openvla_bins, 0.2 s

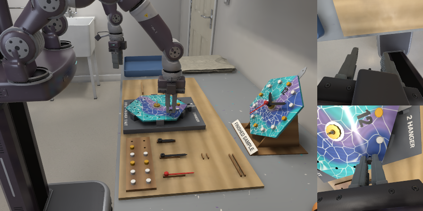R 46 11 958, 0 89 46, 100 3 -5, 12. L -202 -206 1276, -1 89 46, -18 45 -87, 51. Base. Camera 530, 0 -89 -46

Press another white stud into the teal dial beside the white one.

128 131 129 128 128 128 0 128 128 128 128 128 128 137 128 128 128
